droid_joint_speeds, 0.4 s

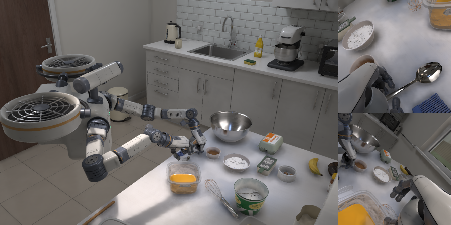R joints -13 90 27 123 83 -49 18, 447 -263 197, 29 11 -95, 89 32 31, 39, tips 15 20 124, 24 74 125, 6 74 125, -10 40 66, -21 39 60. L joints 65 6 -42 46 57 -80 -18, 560 24 14, -27 4 -96, -67 71 21, 9, tips 17 -30 106, 18 -64 107, 6 -43 74, -10 -40 66, -21 -39 60. Torso joints 449. Camera 235 -1384 975, 11 89 -44, 99 -12 1

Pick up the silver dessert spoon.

[0.00, 0.00, 0.00, 0.00, 0.00, 0.00, 0.00, 0.59, 0.000, 0.000, 0.000, 0.000, 0.000, 0.000, 0.000, 0.000, 0.000, 0.000, 0.000, 0.000, 0.000, 0.000, 0.000, -0.02, 0.00, 0.00, 0.02, -0.01, 0.01, 0.03, 0.90, 0.000, 0.000, 0.000, 0.000, 0.000, 0.000, 0.000, 0.000, 0.000, 0.000, 0.000, 0.000, 0.000, 0.000, 0.000, 0.000]
